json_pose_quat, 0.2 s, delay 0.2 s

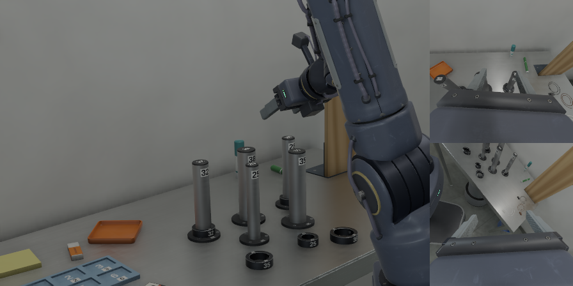R 424 -83 1077, 19 72 -66, 88 17 44, 110. L 435 399 1034, 66 55 -52, 64 -77 1, 65. Camera -888 290 1332, 95 18 -26, 17 -98 -4
{"right": {"position": [0.424, -0.083, 1.077], "rotation": [0.140, -0.515, -0.753, -0.385], "gripper": 0.110}, "left": {"position": [0.435, 0.399, 1.034], "rotation": [0.164, -0.818, -0.301, -0.462], "gripper": 0.065}}

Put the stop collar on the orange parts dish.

{"left": {"position": [0.471, 0.373, 1.017], "rotation": [0.195, -0.794, -0.431, -0.382]}}
